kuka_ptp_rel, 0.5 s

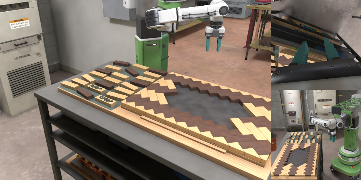R joints 40 105 -77 112 -71 96 -82, 685 120 172, 0 0 -100, 40 92 0, 46. Torso joints 325. Base. Camera 1894 -658 618, -86 23 -45, 27 96 -2

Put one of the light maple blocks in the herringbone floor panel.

PTP_REL {A1 10.85, A2 -0.13, A3 -0.25, A4 4.61, A5 0.47, A6 -1.57, A7 14.79}
GRIP(45.9)
